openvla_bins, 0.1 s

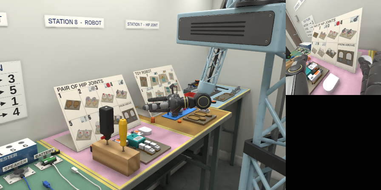R 24 60 1199, -99 11 6, 6 0 100, 152, tips 0 -92 175, 30 123 158, 0 91 178, -30 125 157. Camera 510, 1 -96 -27

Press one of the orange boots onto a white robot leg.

131 127 127 128 129 127 254 128 131 128 128 128 128 128 125 128 128 128 128
